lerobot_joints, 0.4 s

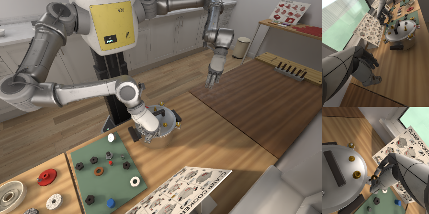R joints 55 49 -61 111 52 -74 50, 637 -150 170, -19 -8 -98, 91 36 -21, 7, tips 17 34 123, 19 67 124, 7 49 68, -11 46 60. L joints 71 80 -82 119 89 -35 -2, 603 271 231, 0 0 -100, -57 82 0, 32, tips 15 -27 135, 26 -74 136, 7 -75 136, -11 -43 71. Torso joints 801. Base. Camera 957 -342 703, -55 44 -71, 61 79 2
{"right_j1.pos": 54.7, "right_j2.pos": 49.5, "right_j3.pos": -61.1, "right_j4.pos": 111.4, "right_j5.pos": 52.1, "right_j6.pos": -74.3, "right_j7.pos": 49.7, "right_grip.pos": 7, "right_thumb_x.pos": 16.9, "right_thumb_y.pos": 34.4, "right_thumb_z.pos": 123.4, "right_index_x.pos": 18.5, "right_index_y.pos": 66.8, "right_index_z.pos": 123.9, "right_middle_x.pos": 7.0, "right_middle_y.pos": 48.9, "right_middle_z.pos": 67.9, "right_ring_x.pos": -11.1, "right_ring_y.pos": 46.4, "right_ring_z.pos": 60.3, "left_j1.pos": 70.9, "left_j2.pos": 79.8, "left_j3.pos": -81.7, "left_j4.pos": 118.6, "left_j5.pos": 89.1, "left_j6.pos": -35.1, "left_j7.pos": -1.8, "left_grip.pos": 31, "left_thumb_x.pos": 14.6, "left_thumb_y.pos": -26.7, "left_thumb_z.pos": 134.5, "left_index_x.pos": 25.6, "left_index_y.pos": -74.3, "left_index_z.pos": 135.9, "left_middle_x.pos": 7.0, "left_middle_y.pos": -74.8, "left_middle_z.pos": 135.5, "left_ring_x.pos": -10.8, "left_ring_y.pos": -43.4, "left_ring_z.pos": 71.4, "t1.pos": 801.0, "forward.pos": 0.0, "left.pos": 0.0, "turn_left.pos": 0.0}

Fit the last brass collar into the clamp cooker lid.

{"right_j1.pos": 54.6, "right_j2.pos": 49.5, "right_j3.pos": -61.1, "right_j4.pos": 111.4, "right_j5.pos": 52.0, "right_j6.pos": -74.2, "right_j7.pos": 49.7, "right_grip.pos": 0, "right_thumb_x.pos": 18.9, "right_thumb_y.pos": 52.8, "right_thumb_z.pos": 116.3, "right_index_x.pos": 21.3, "right_index_y.pos": 51.4, "right_index_z.pos": 116.8, "right_middle_x.pos": 7.0, "right_middle_y.pos": 48.9, "right_middle_z.pos": 67.8, "right_ring_x.pos": -11.1, "right_ring_y.pos": 46.5, "right_ring_z.pos": 60.5, "left_j1.pos": 70.8, "left_j2.pos": 79.8, "left_j3.pos": -81.7, "left_j4.pos": 118.6, "left_j5.pos": 89.1, "left_j6.pos": -35.1, "left_j7.pos": -1.8, "left_grip.pos": 30, "left_thumb_x.pos": 14.4, "left_thumb_y.pos": -26.8, "left_thumb_z.pos": 134.5, "left_index_x.pos": 25.7, "left_index_y.pos": -74.2, "left_index_z.pos": 135.9, "left_middle_x.pos": 7.0, "left_middle_y.pos": -74.7, "left_middle_z.pos": 135.5, "left_ring_x.pos": -10.8, "left_ring_y.pos": -43.4, "left_ring_z.pos": 71.5, "t1.pos": 801.0, "forward.pos": -0.1, "left.pos": -0.1, "turn_left.pos": 0.0}
